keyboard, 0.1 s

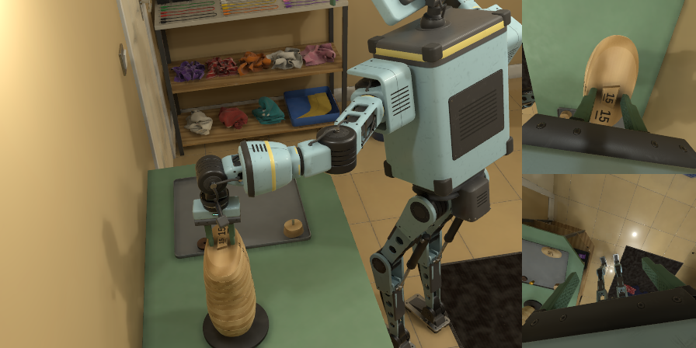R 236 844 2088, 0 100 0, 79 0 61, 110. L -180 1051 1095, 0 100 0, -100 0 -4, 42. Base. Camera 1395, -5 61 79, 100 8 0

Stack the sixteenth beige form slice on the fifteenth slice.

L> d1 r12 w10
